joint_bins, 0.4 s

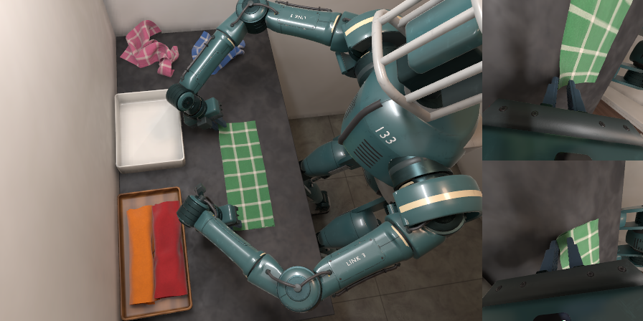R joints 82 34 -106 75 108 -93 128, 426 -221 24, -52 -1 -85, -85 0 52, 18. L joints 73 21 -91 70 -80 98 -40, 428 107 24, -51 0 -86, -86 0 51, 18. Torso joints 323. Camera 511 372 1063, -12 -40 -91, -99 15 6

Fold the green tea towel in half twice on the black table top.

130 126 130 122 128 125 125 46 131 125 129 120 129 132 124 46 128
